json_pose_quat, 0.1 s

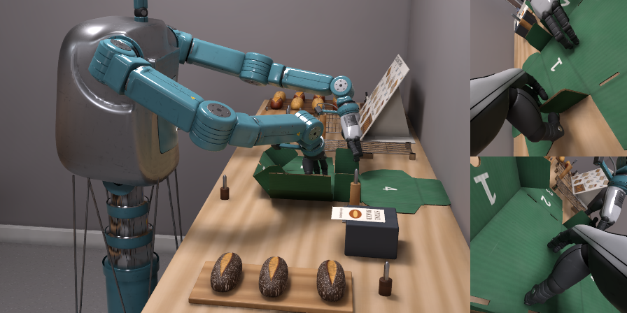R 555 -36 16, 7 0 -100, 26 97 2, 92, tips 15 -7 124, 21 100 125, 4 101 125. L 666 140 45, 20 9 -98, -20 98 5, 17, tips 17 -24 106, 17 -70 108, 6 -44 74. Base. Camera 589 -1724 593, -15 95 -28, 99 15 0
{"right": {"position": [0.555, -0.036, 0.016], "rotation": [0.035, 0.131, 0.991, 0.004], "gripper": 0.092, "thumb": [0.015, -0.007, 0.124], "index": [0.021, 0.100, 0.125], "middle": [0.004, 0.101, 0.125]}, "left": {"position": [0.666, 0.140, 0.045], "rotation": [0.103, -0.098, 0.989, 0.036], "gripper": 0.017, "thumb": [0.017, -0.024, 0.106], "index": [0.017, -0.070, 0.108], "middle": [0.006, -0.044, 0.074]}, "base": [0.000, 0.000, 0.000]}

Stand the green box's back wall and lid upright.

{"right": {"position": [0.551, -0.038, 0.002], "rotation": [0.026, 0.133, 0.991, -0.003], "gripper": 0.077, "thumb": [0.022, -0.003, 0.125], "middle": [0.003, 0.100, 0.125]}, "left": {"position": [0.667, 0.140, 0.044], "rotation": [0.102, -0.098, 0.989, 0.036], "gripper": 0.013, "thumb": [0.017, -0.028, 0.106], "index": [0.017, -0.066, 0.108], "middle": [0.005, -0.044, 0.074]}}
